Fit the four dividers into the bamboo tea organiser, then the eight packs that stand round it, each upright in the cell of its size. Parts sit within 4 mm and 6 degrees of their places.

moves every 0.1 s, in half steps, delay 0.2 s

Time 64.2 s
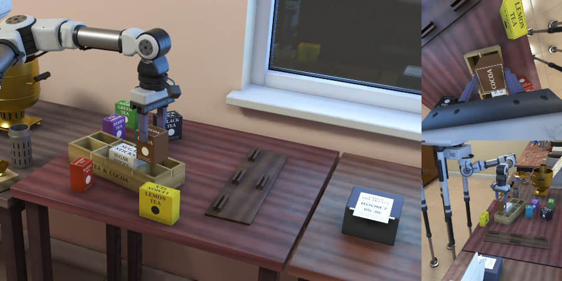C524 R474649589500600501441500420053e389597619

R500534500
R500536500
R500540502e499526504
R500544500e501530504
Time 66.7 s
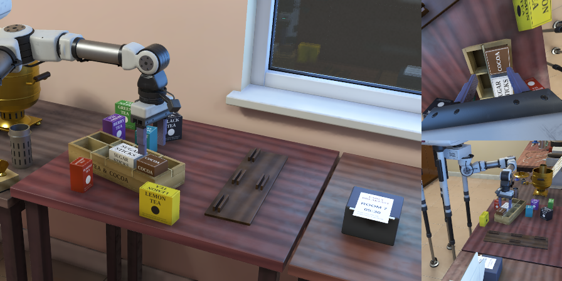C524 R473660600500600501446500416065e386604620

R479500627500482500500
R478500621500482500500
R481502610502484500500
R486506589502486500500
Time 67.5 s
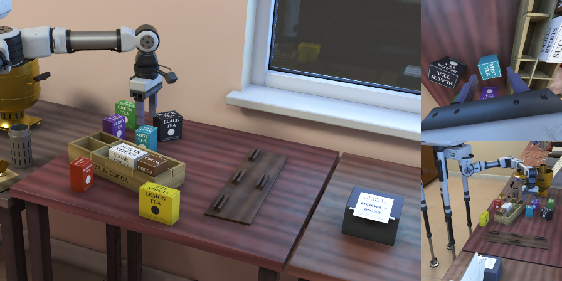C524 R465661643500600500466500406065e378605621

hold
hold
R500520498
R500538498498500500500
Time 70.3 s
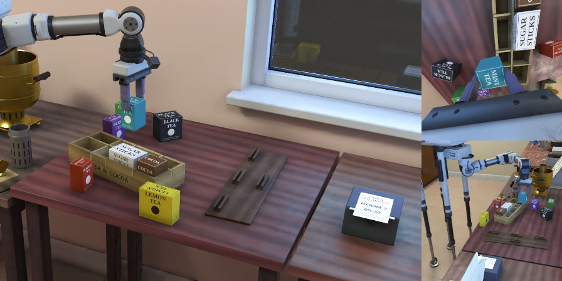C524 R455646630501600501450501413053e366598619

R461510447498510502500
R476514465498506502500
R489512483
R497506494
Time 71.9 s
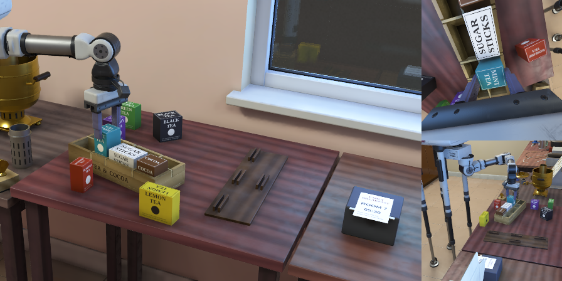C524 R442661613500600500441500419053e352605616

R500528500
R500518500
hold
hold
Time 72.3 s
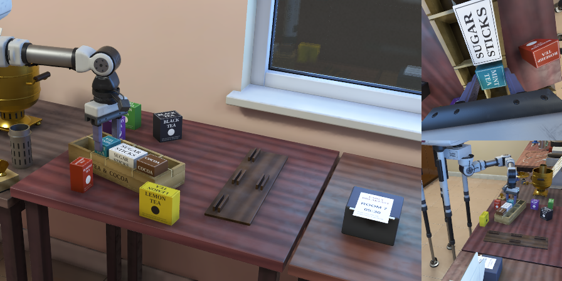C524 R442669613500600500441500419053e352609617

R500502500500500500508
hold
hold
hold
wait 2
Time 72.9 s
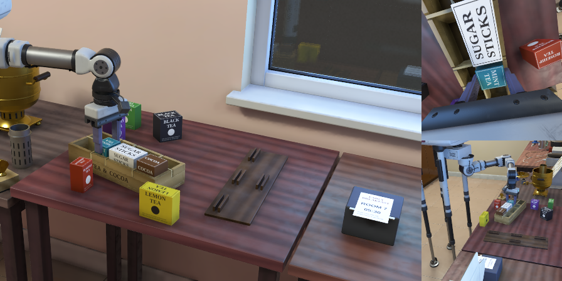C524 R442670613500600500441500419056e352609617

R500494500
R500472500
R497446496500498500497e500482498
R489422479500492500500e489468494
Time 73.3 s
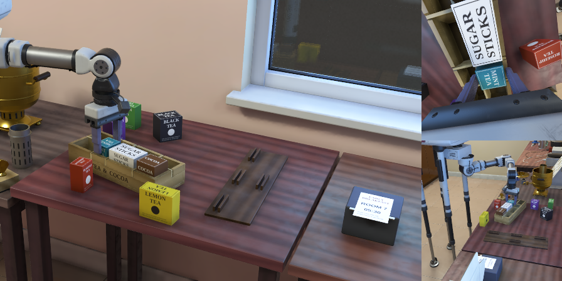C524 R442669613500600500441500419061e352609617

R477416457500484500500
R460442427500480500500
R451480406498478500500
R454518412498478500500
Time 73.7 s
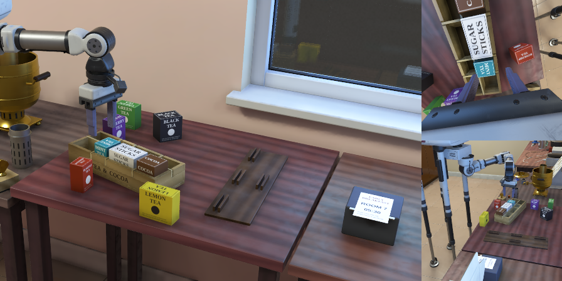C524 R439653607500600501447501415059e350603615

R465542431498482502500
R477548457498486502500
R488538478498490500500
R496522490
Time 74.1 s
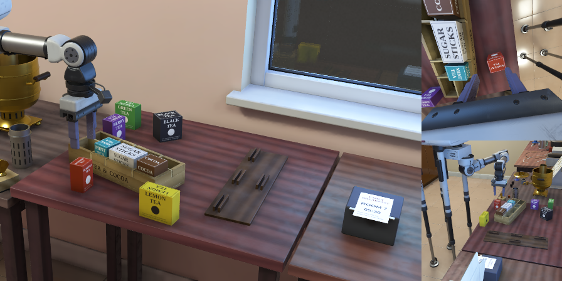C524 R430658590500600500460500408058e343601612

R499508496
hold
hold
R500520500
R502538500
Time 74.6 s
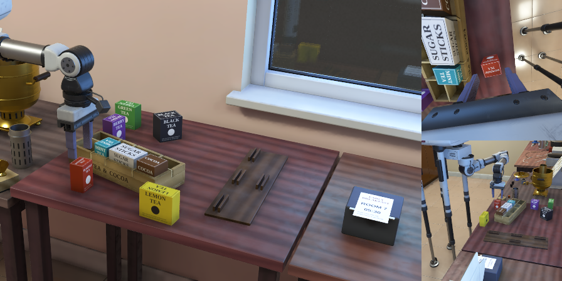C524 R430662588500600500463500407058e343602612

R502544498
R500538500
R500526500
R500516500
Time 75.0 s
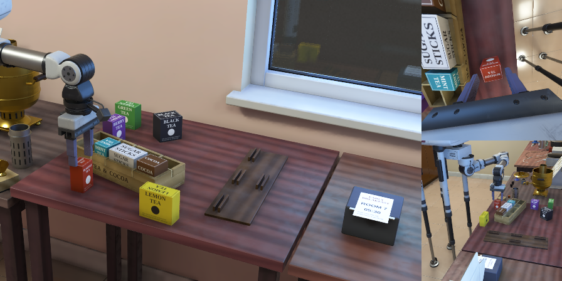C524 R430668588500600500463500407058e343605613

R500508500
hold
hold
R500500500502500500486
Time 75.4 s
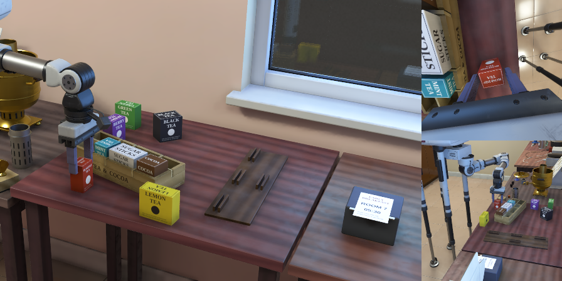C524 R430672588500600500463500407058e343607613

hold
R500500500500500500500
hold
hold
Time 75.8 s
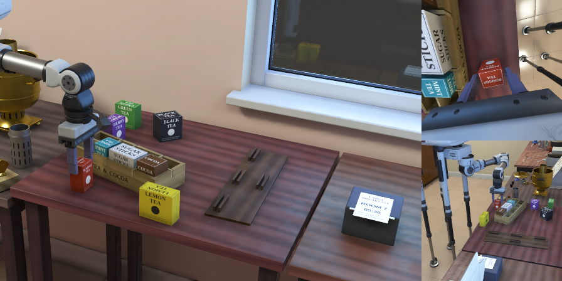C524 R430672588500600501463501407058e343607613

hold
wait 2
R500472500500488500500
R502442502500472500500
R506410511500448500500
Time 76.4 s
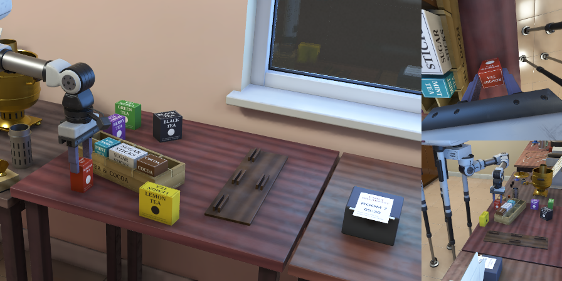C524 R430672588500600500463500407046e343607613

R514396526498430500500
R530408550498422500500e517444495
R546432576500420500500e533456503
R557464594500418500500e546466509
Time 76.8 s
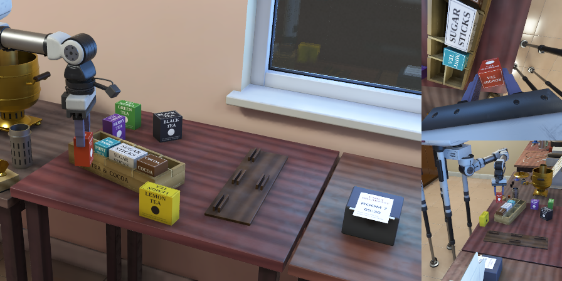C524 R431655591500600500497500400046e343597611

R560488602500420500500
R558502596500428500500
R549506583500440500500
R536510561500454500500
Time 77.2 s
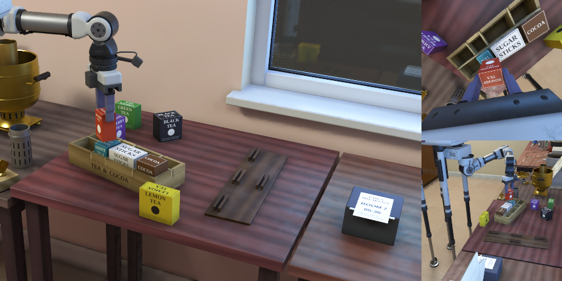C524 R444646612500600500559500419046e352590613

R522514539500468500500
R511512521502484500500
hold
hold
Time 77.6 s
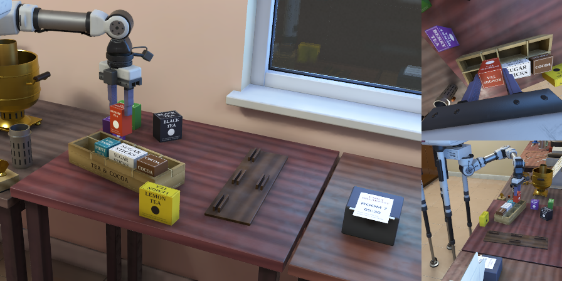C524 R450647622500600499579500439046e360589615

hold
R500512500
R500524500502500502500
R500534500
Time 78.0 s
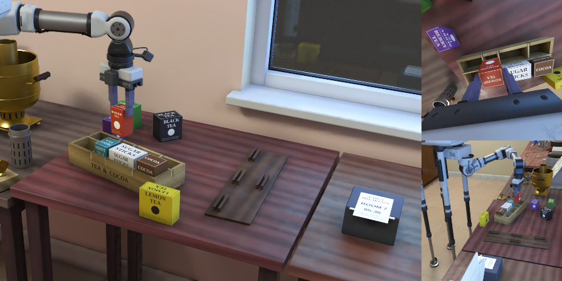C524 R450648623500600500581500441046e360589615

R500538500
R500538500
R500538500
R500540500
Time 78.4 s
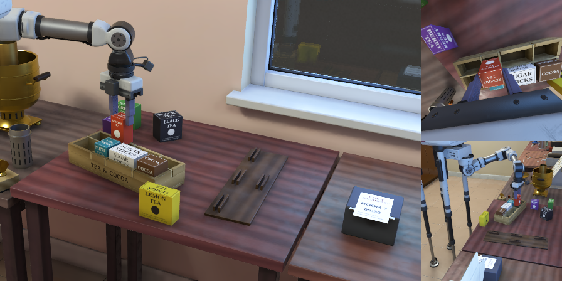C524 R450654623500600501581501441046e361591616

R498544500
R500542502
R500538502
R500528500
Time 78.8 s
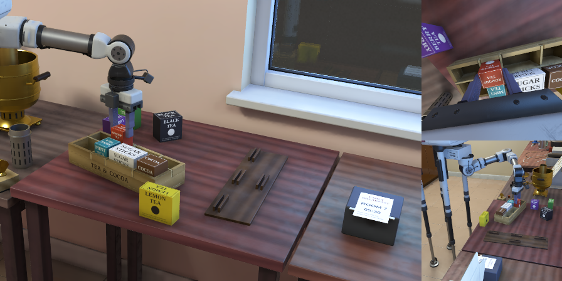C524 R450663623499600501581501441046e361595617

R500518500
hold
hold
hold
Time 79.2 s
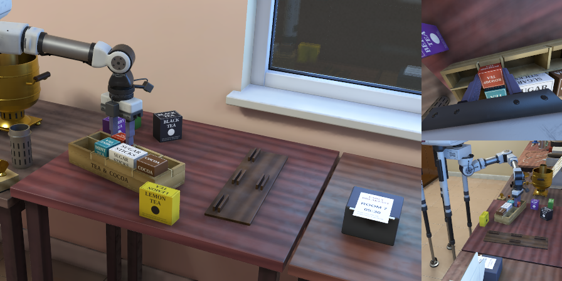C524 R450669624499600501581501441046e361598618

R500500500500500500508
hold
hold
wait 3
R500486502500502500500
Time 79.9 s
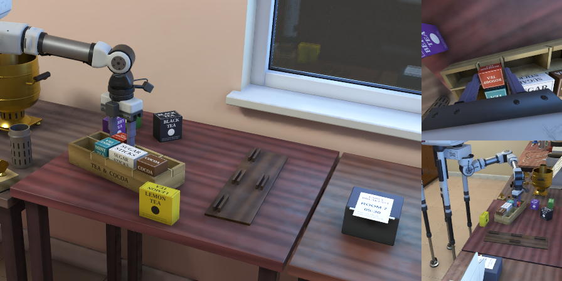C524 R450670624499600501581501441054e361598618

R503460506498504500500
R519448531498510498511
R541458570498518500500
R558478600500524500500
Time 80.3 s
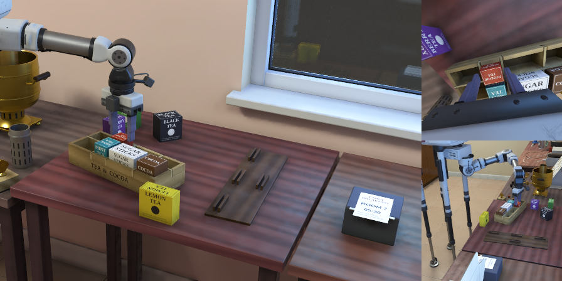C524 R451664625500600501579501439054e361596617

R564492610500526500500
R564498613500528500500
R564500613502528500500
R561502608502526500500
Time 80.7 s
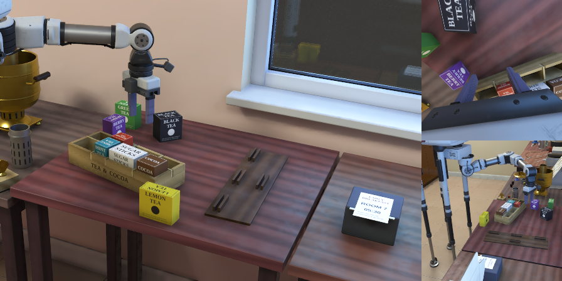C524 R463659646499600499568500426065e374597619

R556504597502524500500
R545508578502520500500
R531514556502514498500
R517514534504508499500
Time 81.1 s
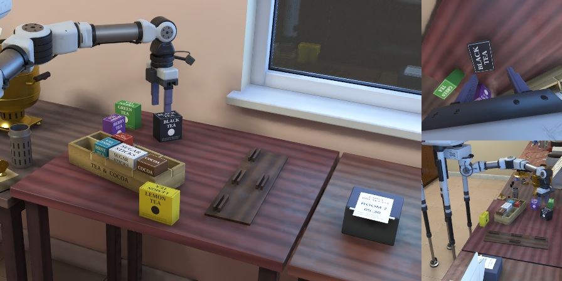C524 R475659667499600499553500415065e397602619

hold
R503502504
hold
hold
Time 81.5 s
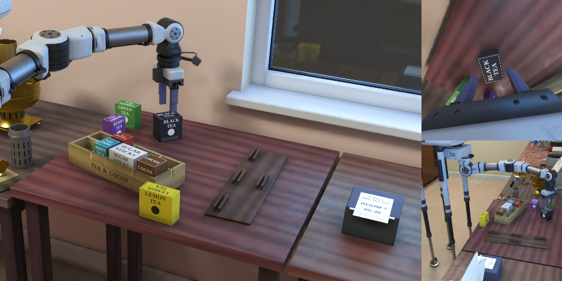C524 R478661673499600500548501412065e408605616

R500520500500500498500
R500536500
R500544500
R502536500
R502526500
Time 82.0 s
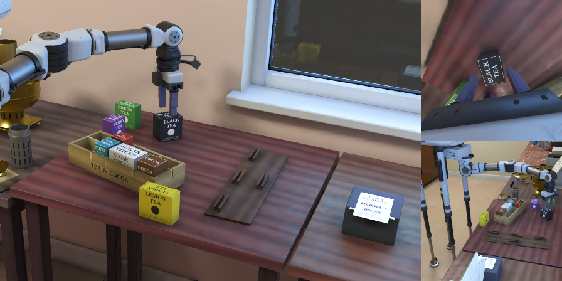C524 R478665673500600500548500412065e407607617

R500516500
R500508500
hold
R500500500498500500486
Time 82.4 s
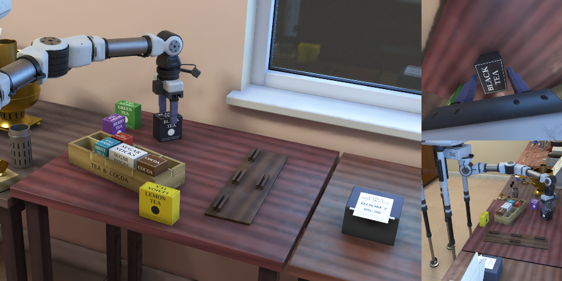C524 R478671673500600500548500412065e407610617

hold
hold
hold
hold
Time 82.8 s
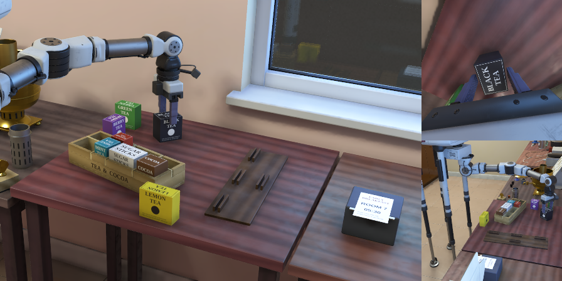C524 R478671673500600500548500413059e408610617

hold
R500474500502506500500
R495444497502516500500
R483412484502530500500
R469400468500542500500
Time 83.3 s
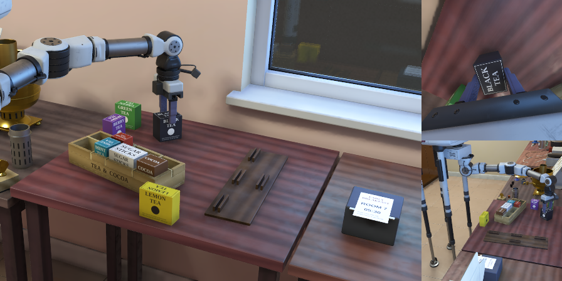C524 R478670673500600500547500412053e407609617

R447410447500548500500
R428432430500550500500
R417460420500550500500
R413480412498548500500
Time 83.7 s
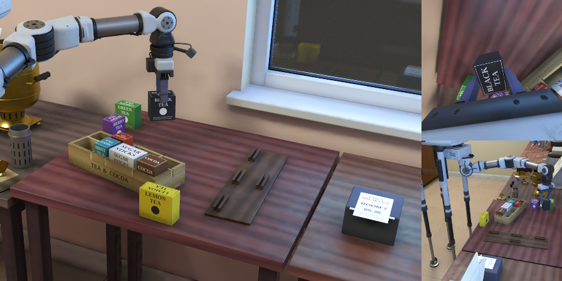C524 R472651666500600501521501402053e395599618

R411494411498548500500
R409498411498548500500e386504485
R409500411498548500500
R413502412498548500500
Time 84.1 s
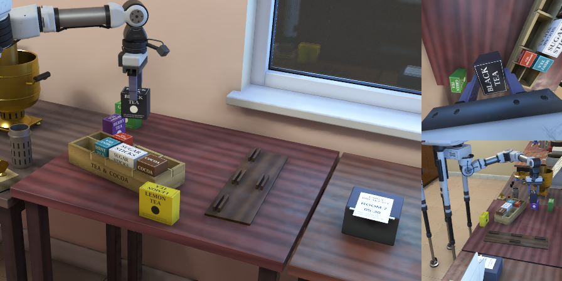C524 R456646651500600501490501400053e369593618

R421500421498544500500
R433502432498538500500
R452510451498528500500
R469514468498518500500
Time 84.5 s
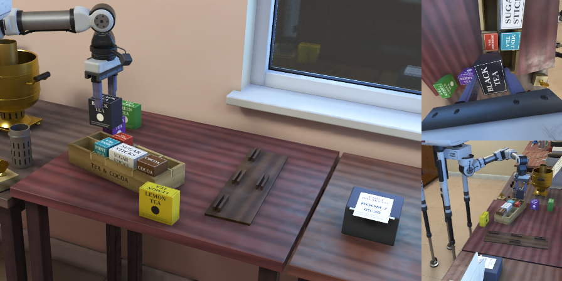C524 R436646631501600501454501411053e348595613

R483510484
R495504495500504500500
hold
hold
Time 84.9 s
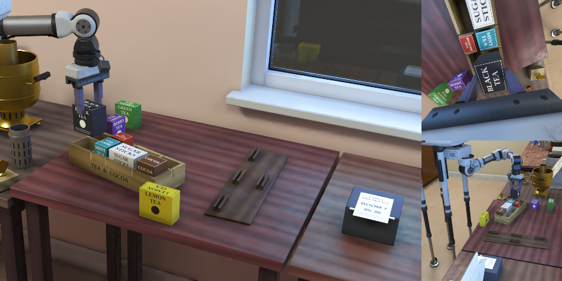C524 R429648623501600500441500419053e340597609

R500512498498498502500
R501524496499498504500
R502534498
R500540500
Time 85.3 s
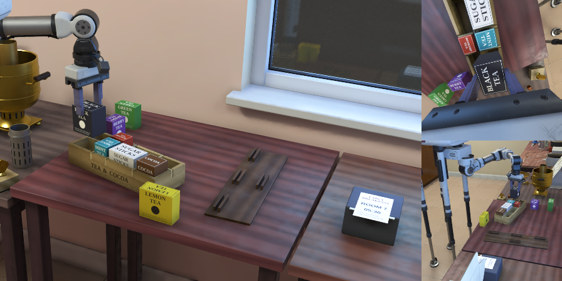C524 R429648623501600500440500420053e340597610

R500540500
R500536500
R500540500
R500544500
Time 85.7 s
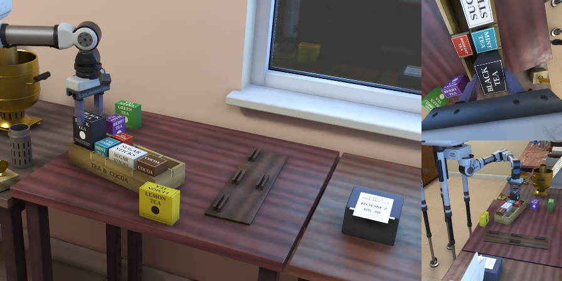C524 R429657623499600500441499419053e340600611

R500544500
R500538500
R500526500
R500516500
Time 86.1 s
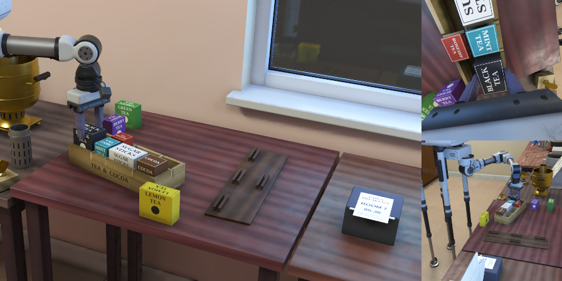C524 R429666623499600500441499419053e340604611

hold
R500502500
hold
hold
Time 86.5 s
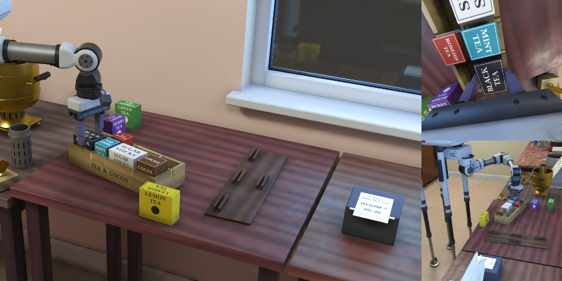C524 R429669623499600500441499419053e340606611

R500502502500500500509
hold
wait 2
R500484500
R500454500502500498500
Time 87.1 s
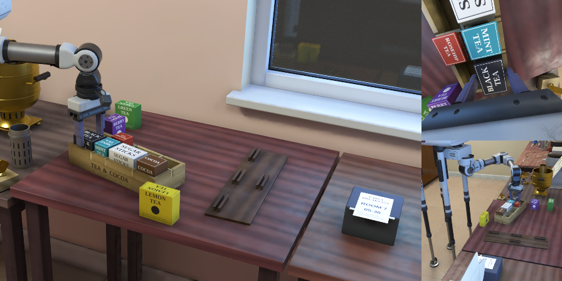C524 R429670623499600500441499419062e340606611

R508440525502498498511
R519448570500496498500
R528466605500494500500
R531484621500494500500
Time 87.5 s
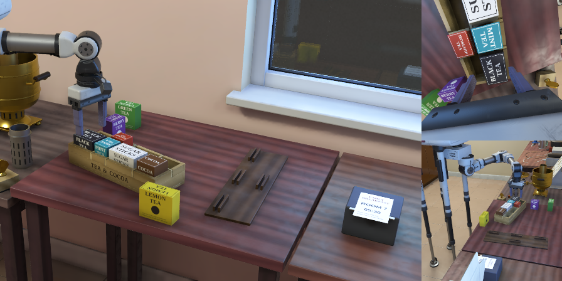C524 R430661627500600501442500419073e340603611

R533498618500494500500
R529506609500494500500
R521514586502496500500
R515522558502496500500
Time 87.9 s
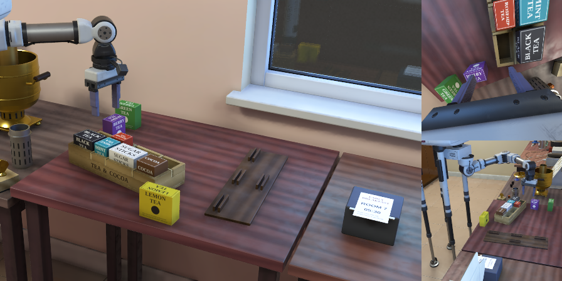C524 R436658651500600499446500416073e352602616

R509524533
hold
hold
hold
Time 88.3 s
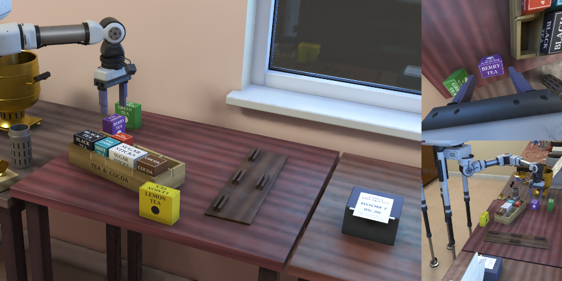C524 R439662662500600500448500415073e360604618

hold
R500520500
R500538500
R498544498
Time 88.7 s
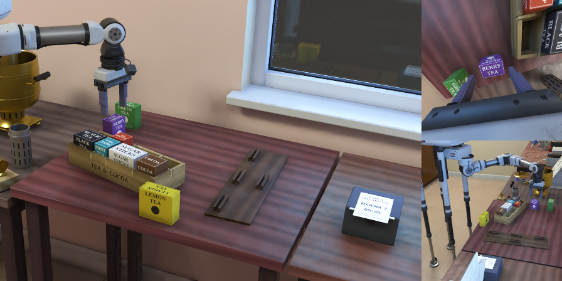C524 R439661662500600500447500415073e360605618

R498536498
R500526500
R500516500
R500508500
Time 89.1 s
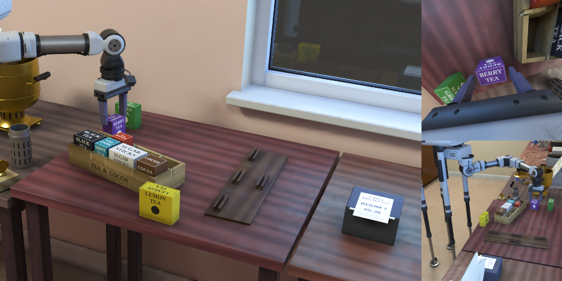C524 R439670662500600500447500415073e359608619

R500504500
hold
R500500500500500500485
hold
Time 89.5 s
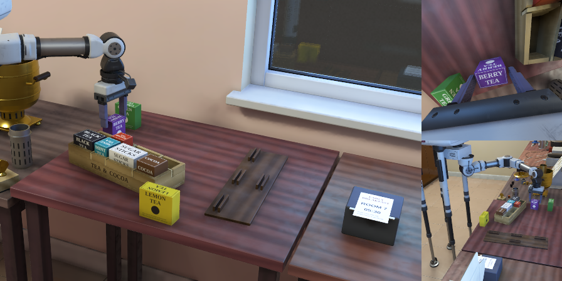C524 R439672662500600500447500415073e359610619

hold
hold
hold
hold
hold
